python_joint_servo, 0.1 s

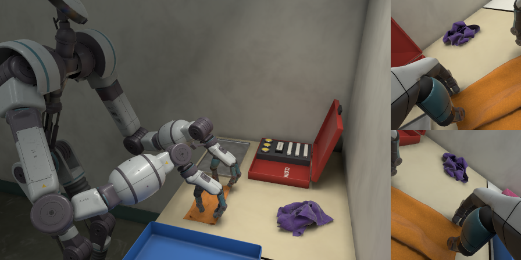R joints 50 28 -51 108 14 -82 53, 673 -47 41, -1 0 -100, 100 1 -1, 36, tips 21 30 153, 30 86 154, 6 87 155. L joints 30 15 -15 111 7 -83 19, 672 173 41, -2 0 -100, -100 0 2, 38, tips 22 -29 153, 30 -87 155, 6 -87 154. Torso joints 511. Base. Camera 974 -1063 802, -30 87 -38, 94 33 0
right.servo_j([0.877, 0.494, -0.896, 1.883, 0.239, -1.433, 0.931])
right.gripper.move(0.036)
right.move_thumb(0.021, 0.030, 0.153)
right.move_index(0.030, 0.086, 0.154)
right.move_middle(0.006, 0.087, 0.155)
left.servo_j([0.530, 0.266, -0.255, 1.929, 0.127, -1.453, 0.330])
left.gripper.move(0.038)
left.move_thumb(0.022, -0.029, 0.153)
left.move_index(0.030, -0.087, 0.155)
left.move_middle(0.006, -0.087, 0.154)
torso.move(0.511)
base.move(0.000, 0.000, 0.000)

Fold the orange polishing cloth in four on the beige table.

right.servo_j([0.882, 0.489, -0.894, 1.860, 0.240, -1.418, 0.924])
right.gripper.move(0.037)
right.move_thumb(0.022, 0.029, 0.153)
right.move_index(0.030, 0.087, 0.154)
left.servo_j([0.540, 0.262, -0.257, 1.909, 0.125, -1.440, 0.329])
left.gripper.move(0.039)
left.move_index(0.030, -0.088, 0.155)
